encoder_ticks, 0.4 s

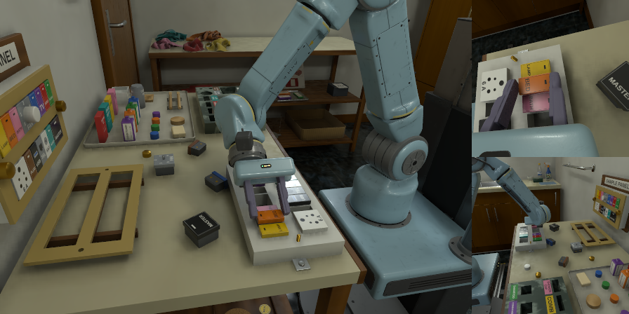R joints -11 20 -7 124 53 74 21, 456 196 55, 1 83 -55, 100 -1 -1, 43. Torso joints 321. Camera 576 600 388, -17 -86 -48, -98 19 2
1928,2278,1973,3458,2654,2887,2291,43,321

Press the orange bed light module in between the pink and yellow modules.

1929,2298,1975,3468,2675,2869,2262,34,321
